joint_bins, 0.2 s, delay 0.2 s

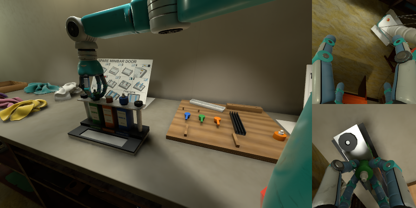R joints 84 30 -78 40 94 -84 163, 625 -225 957, 0 0 -100, -73 -68 0, 28, tips 0 -21 124, 21 0 123, 0 20 123, -20 0 124. L joints 88 78 -44 115 -61 114 -25, 347 300 1220, 0 0 -100, 0 -100 0, 126, tips 0 73 123, 73 0 123, 0 -73 123, -73 0 123. Torso joints 482. Base. Head -46 23. Camera 141 -66 1111, 64 -66 -39, -72 -70 0

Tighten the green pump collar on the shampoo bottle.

126 128 132 129 123 126 46 84 128 124 128 132 128 128 128 131 128 124 128 128 128 128 128 128 128 128 128 255 128 128 128 128 128 128 128 128 128 128 128 128 128 128 128 128 128 128
